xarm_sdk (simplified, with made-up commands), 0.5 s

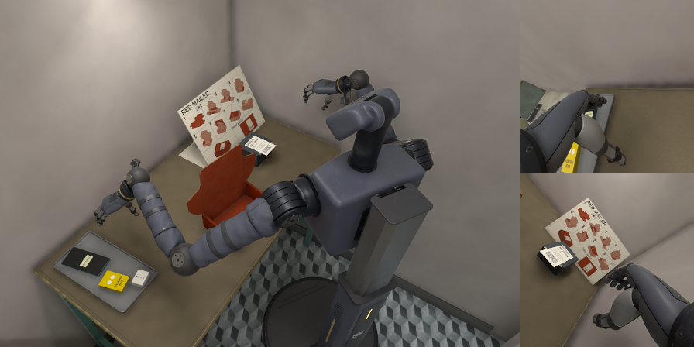R 579 -203 1071, 31 5 -95, 67 69 26, 63, tips 15 8 125, 21 86 125, 4 86 125, -12 86 122, -27 88 109. L 464 655 919, 1 1 -100, -27 -96 -1, 96, tips 15 12 123, 21 -106 124, 4 -106 125, -13 -106 122, -28 -104 102. Base. Camera -485 580 2019, 61 -31 -73, -43 -90 2
right.set_servo_cartesian([579.1, -202.7, 1071.5, 164.8, 10.3, 133.0])
right.set_gripper_position(555)
right.move_thumb(14.7, 8.0, 124.6)
right.move_index(21.0, 85.6, 125.1)
right.move_middle(4.4, 85.8, 125.5)
right.move_ring(-12.2, 85.6, 121.7)
right.move_little(-27.4, 88.1, 109.4)
left.set_servo_cartesian([463.6, 655.4, 919.4, -179.2, -0.3, -15.9])
left.set_gripper_position(850)
left.move_thumb(14.6, 12.0, 123.0)
left.move_index(21.0, -105.5, 124.3)
left.move_middle(4.1, -106.2, 125.4)
left.move_ring(-12.8, -106.4, 122.0)
left.move_little(-28.2, -104.5, 102.2)
base.move(0.0, 0.0, 0.0)

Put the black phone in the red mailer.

right.set_servo_cartesian([579.2, -202.6, 1071.5, 164.8, 10.3, 133.0])
right.set_gripper_position(551)
right.move_thumb(14.6, 8.1, 124.6)
right.move_index(20.9, 84.9, 124.8)
right.move_middle(4.4, 85.9, 125.4)
right.move_ring(-12.2, 85.8, 121.7)
right.move_little(-27.4, 87.7, 109.2)
left.set_servo_cartesian([436.6, 697.1, 908.6, -178.9, -2.6, 3.5])
left.move_thumb(14.7, 12.0, 123.0)
left.move_index(21.0, -105.7, 124.3)
left.move_middle(4.1, -106.6, 125.3)
left.move_ring(-12.7, -106.6, 121.9)
left.move_little(-28.0, -104.1, 102.5)
